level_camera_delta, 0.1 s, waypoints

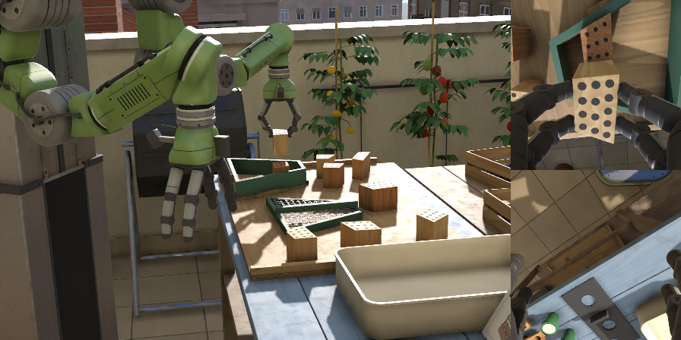R -99 384 1110, 0 100 0, 42 0 91, 126, tips 18 -74 147, 18 74 147, -18 74 147, -18 -74 147. L 54 453 2017, -1 100 -1, -100 -1 1, 35, tips 18 25 146, 18 -26 146, -18 -26 146, -18 25 146. Base. Camera 613, -1 27 96, 100 3 0

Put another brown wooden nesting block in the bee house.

R500500499500500500500 L493501504501490501486t500483494i500525491m500525491r500476492 B500500500
